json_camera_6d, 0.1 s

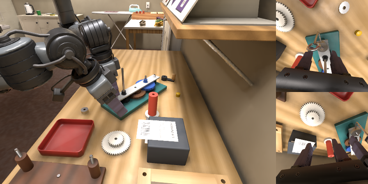R -63 39 447, 40 61 69, -53 -46 71, 56. L -95 -10 575, 16 79 60, -43 -49 76, 49. Base. Camera 409, 0 -84 -54
{"right": {"position": [-0.063, 0.039, 0.447], "rotation": [-0.749, 0.648, -0.138, -0.530, -0.460, 0.713], "gripper": 0.056}, "left": {"position": [-0.095, -0.010, 0.575], "rotation": [-0.891, 0.374, -0.259, -0.427, -0.490, 0.760], "gripper": 0.049}, "base": [0.000, 0.000, 0.000]}

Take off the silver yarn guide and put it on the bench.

{"right": {"position": [-0.063, 0.039, 0.447], "rotation": [-0.749, 0.648, -0.138, -0.530, -0.460, 0.712], "gripper": 0.056}, "left": {"position": [-0.096, -0.008, 0.576], "rotation": [-0.891, 0.374, -0.259, -0.427, -0.490, 0.760], "gripper": 0.049}, "base": [0.000, 0.000, 0.000]}
